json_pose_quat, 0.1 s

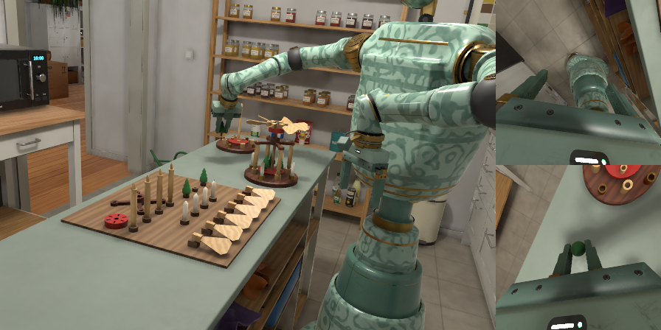R 381 -597 128, -1 -38 -93, -100 4 -1, 24. L 298 163 160, -1 0 -100, 0 -100 0, 110. Base. Camera 941 908 504, -40 -87 -30, -92 39 10
{"right": {"position": [0.381, -0.597, 0.128], "rotation": [0.135, 0.679, -0.709, 0.135], "gripper": 0.024}, "left": {"position": [0.298, 0.163, 0.160], "rotation": [0.001, -1.000, 0.000, 0.005], "gripper": 0.110}, "base": [0.000, 0.000, 0.000]}

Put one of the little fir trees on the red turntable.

{"right": {"position": [0.346, -0.639, 0.120], "rotation": [0.142, 0.659, -0.726, 0.134], "gripper": 0.022}}
